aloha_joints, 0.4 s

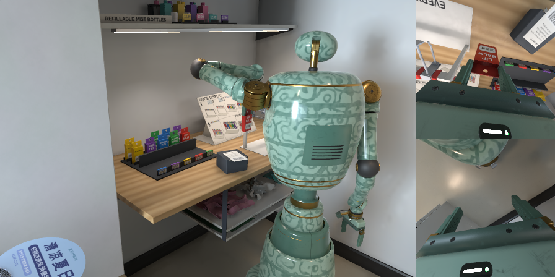R joints -18 -1 17 61 22 -43 66, 87 -311 468, 0 0 -100, 98 18 0, 110. L joints 120 49 -104 135 130 -108 157, 364 204 1066, 13 13 -98, -63 77 1, 54. Torso joints 339. Base. Camera -1273 557 1500, 94 -8 -33, -9 -100 1
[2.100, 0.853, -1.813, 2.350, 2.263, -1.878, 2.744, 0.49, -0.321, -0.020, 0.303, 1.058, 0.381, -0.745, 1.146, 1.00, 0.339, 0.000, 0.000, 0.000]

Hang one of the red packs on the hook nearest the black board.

[2.003, 0.471, -1.807, 2.098, 2.185, -1.766, 2.816, 0.41, -0.322, -0.020, 0.303, 1.059, 0.381, -0.744, 1.146, 1.00, 0.339, 0.000, 0.000, 0.000]
